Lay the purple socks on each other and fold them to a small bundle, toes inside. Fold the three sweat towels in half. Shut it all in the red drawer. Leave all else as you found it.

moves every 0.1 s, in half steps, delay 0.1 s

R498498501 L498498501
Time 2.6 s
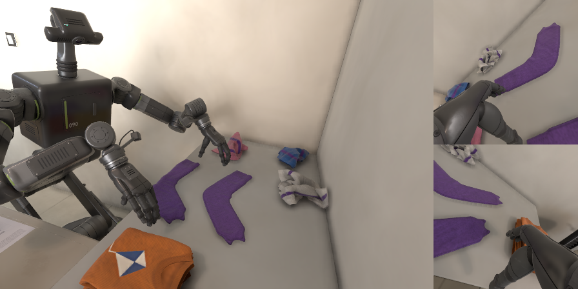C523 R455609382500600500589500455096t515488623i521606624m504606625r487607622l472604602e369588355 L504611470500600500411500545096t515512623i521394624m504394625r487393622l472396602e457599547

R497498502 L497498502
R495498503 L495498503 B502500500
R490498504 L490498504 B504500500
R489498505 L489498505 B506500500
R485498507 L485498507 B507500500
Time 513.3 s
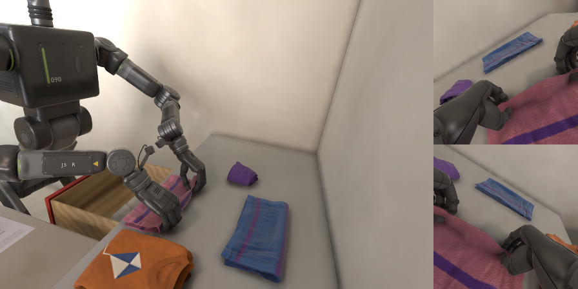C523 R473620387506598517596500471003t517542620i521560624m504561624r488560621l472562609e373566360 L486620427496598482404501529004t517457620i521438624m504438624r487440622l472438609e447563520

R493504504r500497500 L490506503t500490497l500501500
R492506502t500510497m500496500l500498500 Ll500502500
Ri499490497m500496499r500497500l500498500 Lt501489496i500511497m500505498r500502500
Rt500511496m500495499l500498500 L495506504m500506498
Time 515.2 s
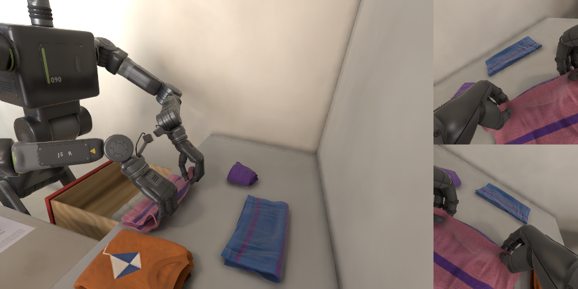C523 R472610388505599516596500471000t517543622i520559626m504557625r487552622l472554609e372562357 L484609428494598484404499529003t517457621i520439625m504439625r487443621l473442609e449559522

R498478501 L496480501
Ri500485495 L498490501
Rt501516494m500494497
Rl500499500
Rt501517493r500499500
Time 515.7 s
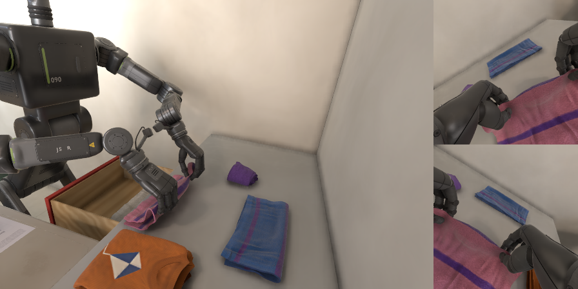C523 R472607388505599516596500471000t517543623i521559626m504556625r487551622l472553609e372561357 L484607428494599485404499529003t517457621i520439625m504439625r488444621l473442609e449558521

Ri499485494m500493497
R499492502l501499500 L499490502
R499478502 L497478503
R499466502 L497466503e509482504
R497458503 L497460503498500501500e511478503
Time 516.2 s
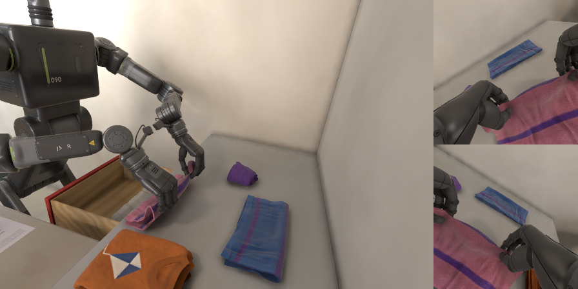C523 R472604388505599516596500471000t517543623i522559626m504556625r487550622l473552609e373560356 L484604428495599484404499529003t517457621i520439625m504439625r488444621l473442609e450557522

R495456504 L497456503
R495452506 L495454506
R493454506 L493454506
R492452507 L492452507
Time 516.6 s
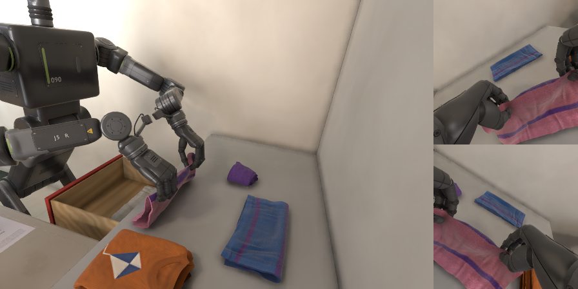C523 R471596388505599516596500470000t517543623i522559626m504556625r487550622l473552609e373558355 L483595428494598484404499529003t517457621i520439625m504439625r488444621l473442609e452553523

R490454507 L490452507
R488456510e506480492 L488456510
R488460510e504480493 L487462512
R486466510 L487466512
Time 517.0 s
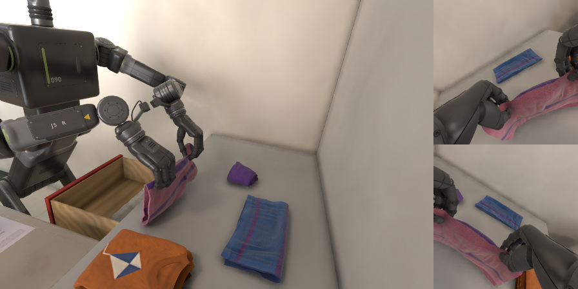C523 R469587390505599516596500470000t517543623i522559626m504556625r487550622l473552609e374554353 L481587430494599484404499529003t517457621i520439625m504439625r488444621l473442609e453550524

R483476513 L483474513
R482484516 L482484516
R478490519501500502500 L477492519
R469496524 L469498524
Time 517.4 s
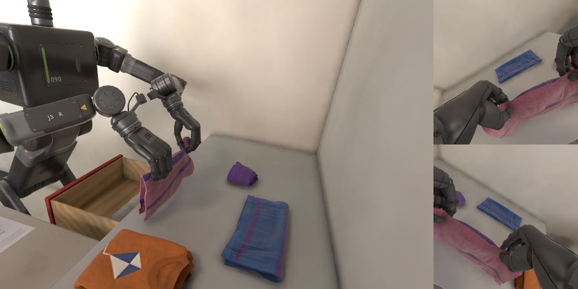C523 R466584393505599516596501470000t517543623i522559626m504556625r487550622l473552609e373553352 L478584433494598484404499529003t517457621i520439625m504439625r488444621l473442609e453549527

R461500530501500502500 L461500530499500502500
R451502537501500502500 L451502537e494504537
R444504544501500502500 L444502544501500502500e493502540
R438504545501500502500 L438504545e492502538
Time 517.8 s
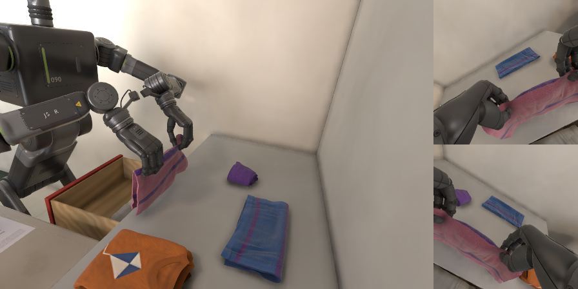C523 R457584399504599517595502470000t517542623i522559626m504556625r487550622l473552609e370555352 L469584440493598483404499529003t517457621i520439625m504439625r488444621l473442609e452550534

R436504546501500504500 L436506546501502504500e488508539
R436506546 L436508546e487510539
R438508543 L440506543501500504500
R440512538501500502500 L442510538
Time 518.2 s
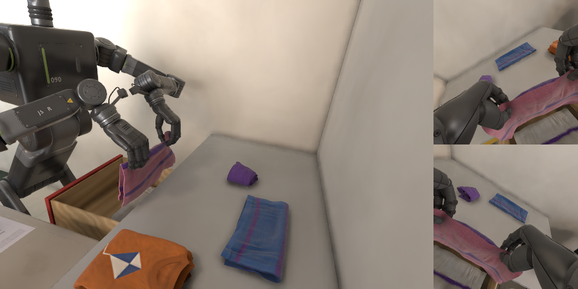C523 R444586408502599517595503470000t517542623i522559626m504556625r487550622l473552609e367558351 L457586449492598483405497530003t517457621i520439625m504439625r488444621l473442609e449552541

R444516535501500504500 L443516533
R444524535e486514502 L443526533503500503500
R444532535501500504500 L445532533
R446538530 L447538532501500504500
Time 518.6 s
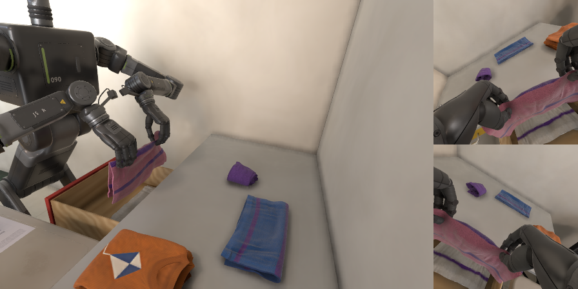C523 R433591415500598518595505470000t517542623i522559626m504556625r487550622l473552609e363561352 L446591455490598484405495529003t517458621i520439625m504439625r488444621l473442609e446555546

R450542529501500502500 L448542530
R452542527501500502500 L452542527e480518523
R457540525501500504500 L457542523501500502500
R464536519 L464538521501500504500
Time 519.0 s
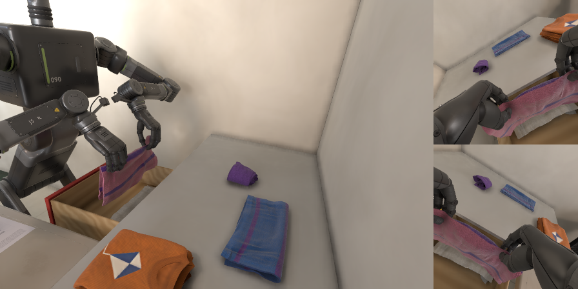C523 R423599421499598518595507470000t517542623i522559626m504556625r487550622l473552609e359567354 L436599461489598485405494529003t517458621i520439625m504439625r488444621l473442609e442559551

R470536517 L469534515
R473532514501500502500 L473530514
R474530512 L474530512501500502500
R478526509501500502500 L478528511
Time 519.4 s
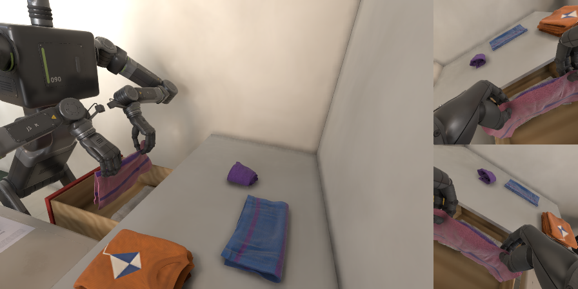C523 R418606424498598518595508470000t517542623i522559626m504556625r487550622l473552609e355570355 L430606464487598485405492529003t517458621i520439625m504439625r488444621l473442609e438563553

R481526508501500502500 L481526508501500502500
R483524507501500504500 L483524507501500502500
R485524506 L485524506
R487520504 L489520505501500502500m500505498
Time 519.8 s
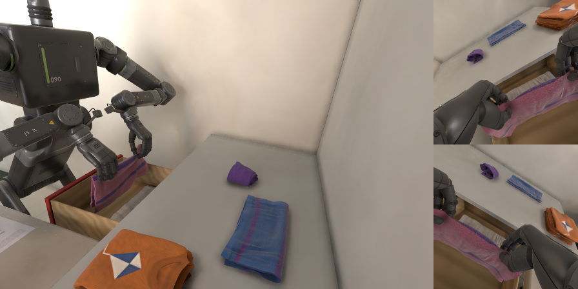C523 R414611425496598519595510470000t517542623i522559626m504556625r487550622l473552609e352572356 L427611465486598485405491529003t517458621i520439625m504439625r488444621l473442609e435565555

R490520503 L488520503
R492518502501500502500e493500498 L490518503501500502500
R494514502e498498499 L494514502
L498506501
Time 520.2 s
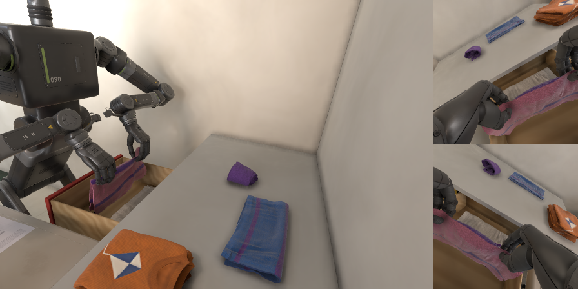C523 R412615426495598519595511470000t517542623i522559626m504556625r487550622l473552609e350573356 L425615466485598486405490529003t516458621i520439625m504439625r488444621l473442609e434567556

hold
hold
hold
hold
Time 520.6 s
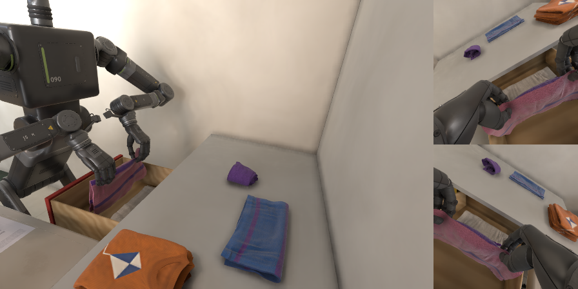C523 R412615426495598519595511470000t517542623i522559626m504556625r487550622l473552609e350573356 L425615466485598486405490529003t516458621i520439625m504439625r488444621l473442609e433567556

hold
R502500499 L502498499
hold
hold
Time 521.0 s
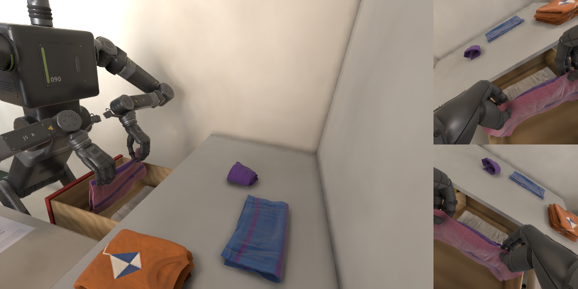C523 R412615426495598519595511470000t517542623i522559626m504556625r487550622l473552609e350573356 L425615466485598486405490529003t516458621i520439625m504439625r488444621l473442609e434567556

hold
hold
hold
hold
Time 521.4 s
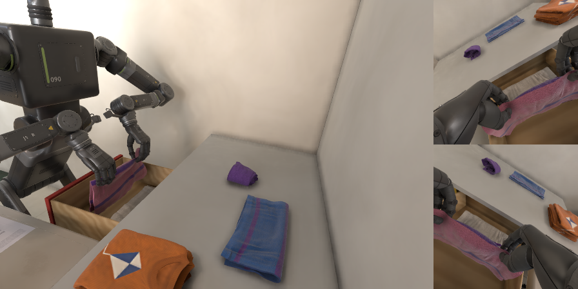C523 R412615426495598519595511470000t517542623i522559626m504556625r487550622l473552609e350573356 L425615466485598486405490529003t516458621i520439625m504439625r488444621l473442609e434567556

hold
hold
hold
hold
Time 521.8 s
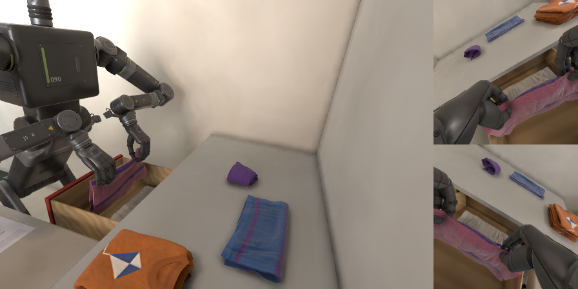C523 R412615426495598519595511470000t517542623i522559626m504556625r487550622l473552609e350573356 L425615466485598486405490529003t516458621i520439625m504439625r488444621l473442609e434567556

hold
hold
hold
hold
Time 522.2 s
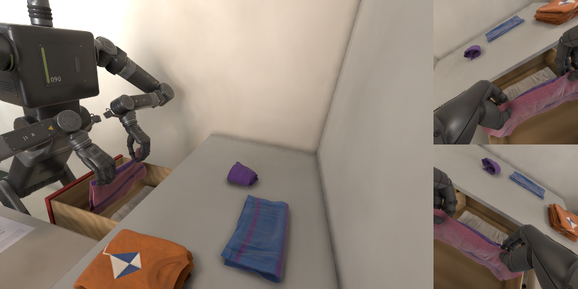C523 R412615426495598519595511470000t517542623i522559626m504556625r487550622l473552609e350573356 L425615466485598486405490529003t516458621i520439625m504439625r488444621l473442609e434567556

hold
hold
hold
hold
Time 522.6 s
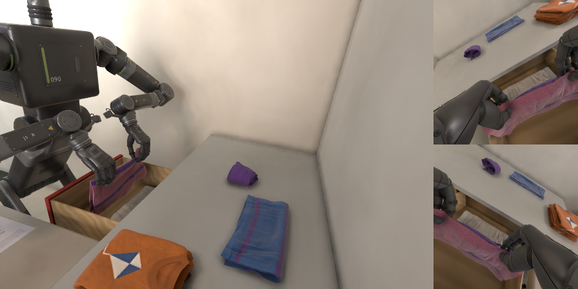C523 R412615426495598519595511470000t517542623i522559626m504556625r487550622l473552609e350573356 L425615466485598486405490529003t516458621i520439625m504439625r488444621l473442609e434567556

hold
R500506500 L501508498502500499500
R502514499 L501516498
R501520498500498500500 L502520499e501502498
R504522499 L504522499
R503524497 L508524498502500499500
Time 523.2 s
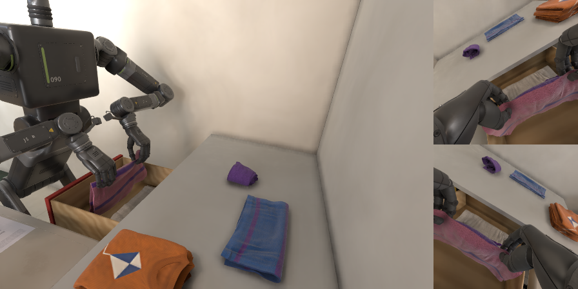C523 R413618426495598519595511471000t517542623i522559626m504556625r487550622l473552609e349573356 L425618466485598486405490529003t516458621i520439625m504439625r488444621l473442609e434567555

R506524498 L508526498
R507526496498500501500 L508526498502502499500
R510526497 L507526496502502499500
R512526497498500499500 L511526495501500498500
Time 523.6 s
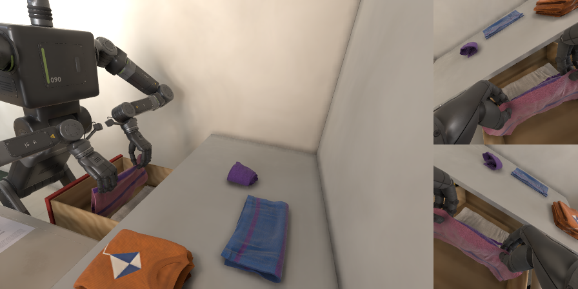C523 R414624425495598519595511471000t517542623i522559626m504556625r487550622l473552609e349575357 L427624465485598488405490530003t516458621i520439625m504439625r488444621l473442609e433569554

R513526496498500494500 L513526496501500496500
R517526493498500494500 L517526495498500494500
R519524494498500494500 L521524494498500494500
R523524493498500494500 L525524493498500492500
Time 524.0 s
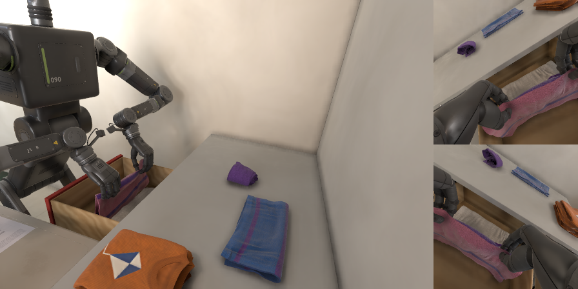C523 R417629424497598517595508471000t517542623i522559626m504556625r487550622l473552609e348576359 L430629464488599488405492530003t516458621i520439625m504439625r488444621l473442609e432570554

R525524493498500492500 L525524493498500492500e502500493
R527524492498500492500 L527524492498500492500
R527524492497500490500e507502504 L526522490496500493500
R526524490497500490500e507504504 L527522492497500490500
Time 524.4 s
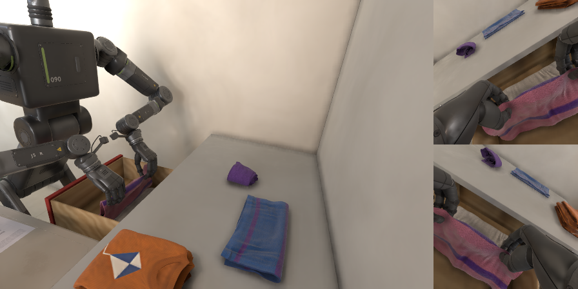C523 R422634423502599516596503471000t517542623i522559626m504556625r487550622l473552609e349577360 L435634463493599486405497530003t516458621i520439625m504439625r488444621l473442609e432571553

R528522490497500488500 L527522492497500488500
R527520492497500488500 L529522492497500488500
R527520492497500488500 L527520492497500490500
R527520492497500490500 L525520493497498490500
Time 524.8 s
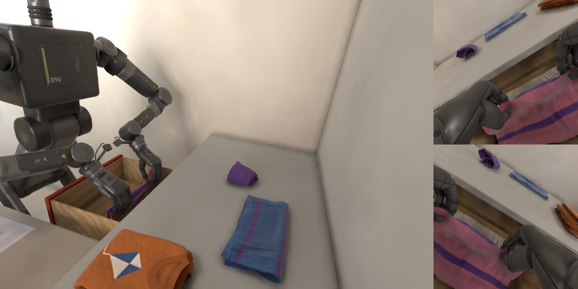C523 R428639421509599514596495471000t517543623i522559626m504556625r487550622l473552609e349579362 L441639461500599484405505530003t517457621i520439625m504439625r488444621l473442609e431572551

R524520491497500490500 L522520491497498488500
R522518491497500488500 L521518492497500488500
R519516494497500488500 L521516494497500488500i500512496
R517516495497500490500 L519516494495500491500m501506498
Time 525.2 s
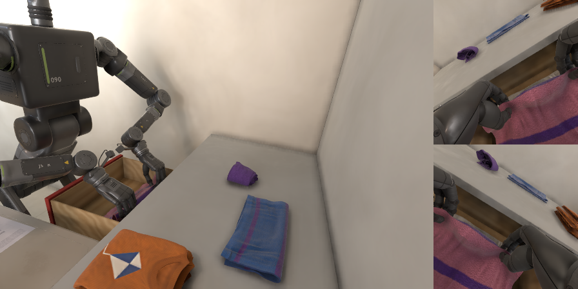C523 R433643419516598511595488471000t517543622i522559626m504556625r487550622l473552609e349581364 L446643459507598482405512530003t517457621i520439625m504439625r488444621l473442609e430575550

R517514495497500490500 L517514495497500490500
R515514494497500490500 L515514495497500490500l500501500
R513512496498500492500 L513512496497500490500
R512510497498502492500 L512510497498500492500r500501500
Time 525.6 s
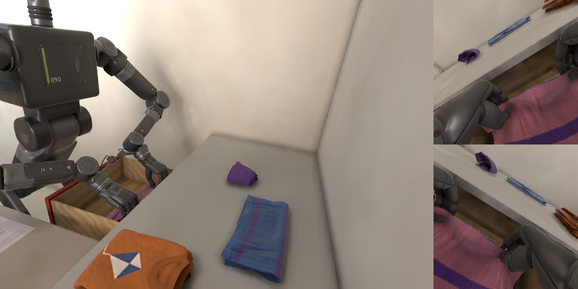C523 R437646418522597510594481472000t517543622i522559626m504556625r487550622l473552609e349582366 L449646458513597480406519529003t517457621i521439625m504439625r488444621l473442609e429576549

R510508497 L510508497498500494500
R506506498499500496500
L502502499
hold
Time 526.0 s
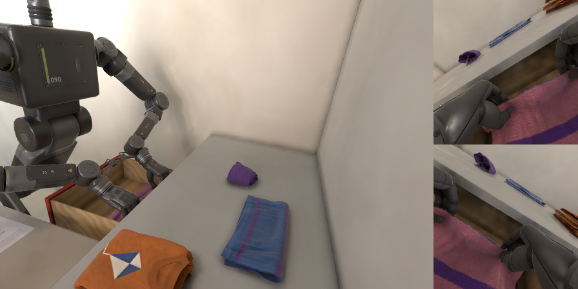C523 R438648418525596509593478471000t517543622i522559626m504556626r487550622l473552609e349583367 L451648458516596479407522529003t517457621i521439625m504439625r488444622l473442609e428577548

hold
L500498500
R502498499499500496500 L500498500499500498500
R504500499498500492500
R506502498497500490500 L500500500499500496500
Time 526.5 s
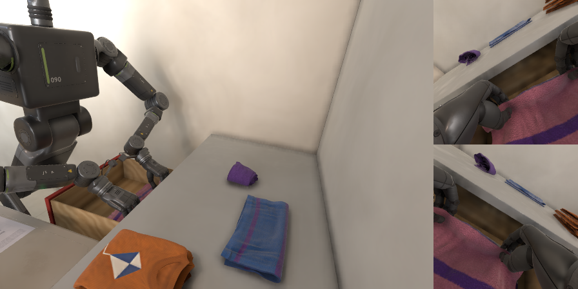C523 R439648418527596508593476472000t517543622i522559626m504556626r487550622l473552609e348584368 L451648458517596479407523529003t517457621i521439625m504439625r488444622l473442609e428577548

R508502498496502487500e496506507 Le501498498
R510502497495502485500e496506509 L500502500497500497500
R510502497496500487500e495508510 L502500499497500497500
R506502498497500490500
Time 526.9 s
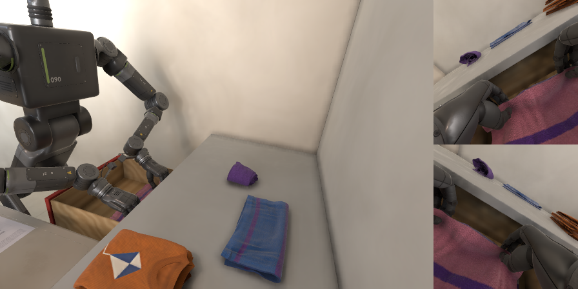C523 R441648417536593505590467472000t517543622i522559626m504556626r487550622l473552609e348585369 L451648458519596477408525529003t517457621i521439625m504439625r488444622l473442609e428577548

L500498500499500498500
hold
hold
L500500500
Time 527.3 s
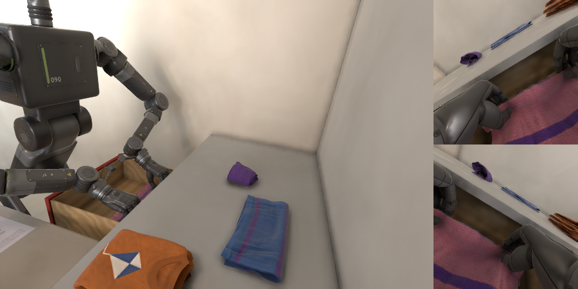C523 R441649417538592505589464472000t517543622i522559626m504556626r487550622l473552609e347586370 L451648458520595477408526529003t517457621i521439625m504439625r488444622l473442609e428577548

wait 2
Rt500513495i499487495m501495497r500501500l500501500
Rt499503499i499493497m501498498r500504500l499505500 L498496501t500489496
R499496498499500498500t498493502i499499499m500503500r500508500l500508500 Lt500491497i500511497m500505498
Rt498492502m500502500 L498496501i500510497
R498496501t498487502i499503499m500506500r500509500l500507500 L498496501t500495498i500508497m500503498r500499500l500499500
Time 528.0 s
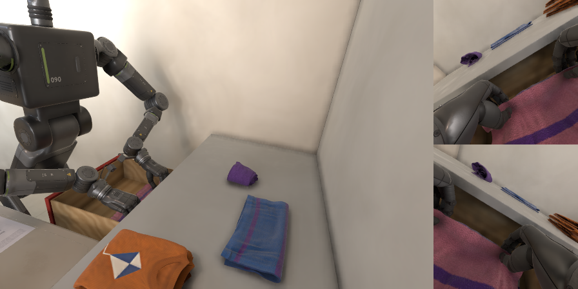C523 R441648417539592504589463472006t516538624i521559625m504558626r487557622l473559609e347586370 L451648458520595477408526529003t517457621i521439626m504439625r488444622l473442609e428577548

R496496501t498492501i500501500m500502500r500503500l500503500 L498494501499500498500t499502501i499504499m500501499r500497500l500496500
R496496501499500498500t499492500i500506500m500506500r500507500l500507500 L498494501t498514503i500495500m500495500r500491500l500492500
R498496501t500499500i500502500m500501500r500502500l500503500 L498494501t498511503i500499500m500498500r500494500l500494500
R498496501t501496500i500506500m500506500r500506500l500507500 L498496501t498516502i500492500m500493500r500491500l500491500
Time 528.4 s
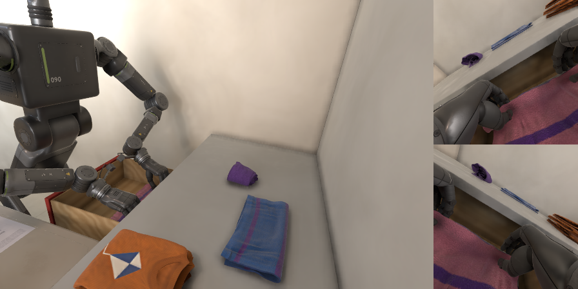C523 R441648417540592504589463472019t514529624i521563625m504563626r487564622l473565609e346586370 L451647458521595477408527529015t516467624i521437625m504436625r488437622l473436609e427577549

R498496501r500504500 L498496501t499509500i500494500m500495500r500493500l500493500
Lt500506500
Lt500501500
Ri500501500
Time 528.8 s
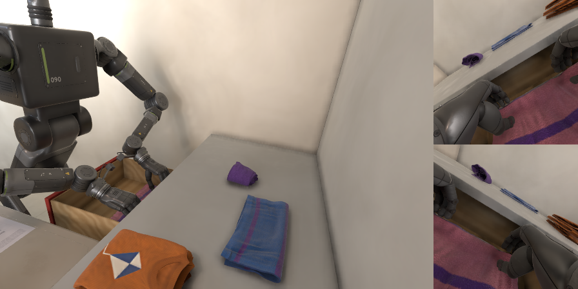C523 R441647417540592504589463472026t515526625i521567625m504567626r487568622l472570609e346586370 L450646458521595477408527529029t515476624i521431625m504432625r488431622l473429609e427577549

hold
hold
R496492501 L498494501501498498500
R490486501499500504500 L496488501t500499500i500501500r500501500
R486482502500500506500 L494484500
